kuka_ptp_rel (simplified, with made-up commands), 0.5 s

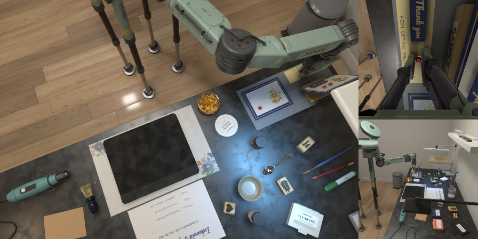R joints 17 100 -100 83 -79 82 -5, 761 240 27, 0 0 -100, 94 -34 0, 11. Torso joints 595. Base. Camera 710 -404 886, -18 16 -97, 70 72 -1

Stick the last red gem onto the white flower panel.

PTP_REL {A1 9.14, A2 4.45, A3 2.85, A4 9.76, A5 -1.25, A6 -0.71, A7 -3.73}
GRIP(7.3)
